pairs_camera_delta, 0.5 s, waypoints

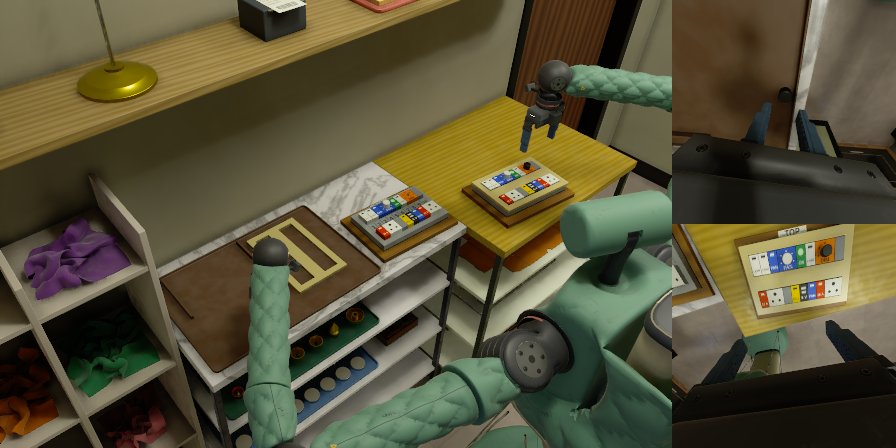R 594 -244 1811, 0 75 66, 81 -39 43, 110. L -176 238 1562, -11 78 61, 51 58 -64, 35. Base. Camera 2130, 0 -75 -67

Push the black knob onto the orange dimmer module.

R: position x=+0 y=+0 z=+1 | L: position x=-1 y=+9 z=+7 rotation rx=-0.2 ry=-0.1 rz=+0.2 | base forward=+0 left=+0 turn_left=+0.0
